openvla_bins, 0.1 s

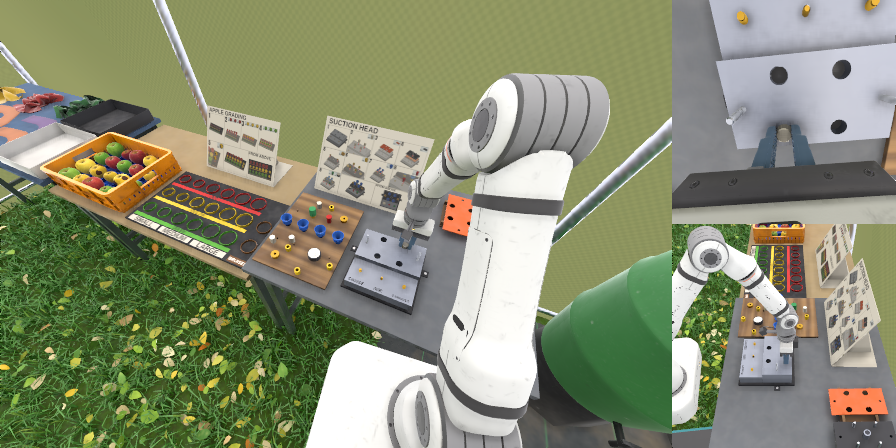R 229 66 807, 0 65 76, -91 -31 27, 19. Base. Camera 737, 0 -64 -77

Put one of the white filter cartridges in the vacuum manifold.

128 128 128 128 128 128 1 128 128 128
